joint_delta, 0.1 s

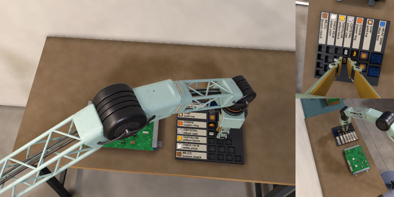R joints 61 63 57 0 60 29, 524 -903 901, 0 0 -100, 100 -1 0, 20. Torso joints 153. Base. Camera -82 -637 2223, 49 4 -87, 7 -100 -1

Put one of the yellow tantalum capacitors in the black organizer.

R500496500500503500501 B500500500
